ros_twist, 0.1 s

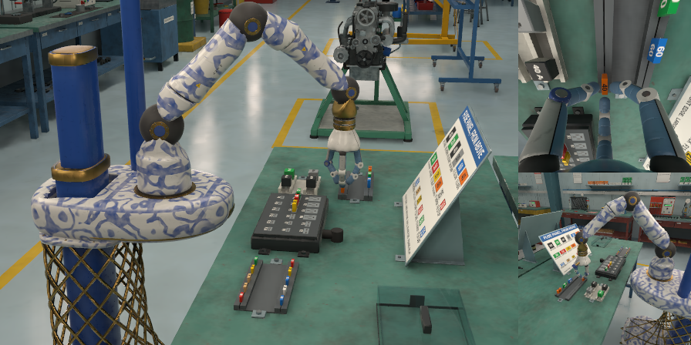R 507 186 50, 0 1 -100, 87 -49 0, 19, tips 0 -17 147, 15 8 146, -15 9 146. Base. Camera 630 -1707 705, -18 93 -32, 98 18 -1

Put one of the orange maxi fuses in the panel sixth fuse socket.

twist: {linear: {x: 0.000, y: 0.001, z: -0.032}, angular: {x: 0.00, y: 0.00, z: 0.00}}
gripper: {position: 0.019}
thumb: {thumb_x: 0.000, thumb_y: 0.000, thumb_z: 0.000}
index: {index_x: 0.000, index_y: 0.000, index_z: 0.000}
middle: {middle_x: 0.000, middle_y: 0.000, middle_z: 0.000}
cmd_vel: {linear: {x: 0.000, y: 0.000}, angular: {z: 0.00}}
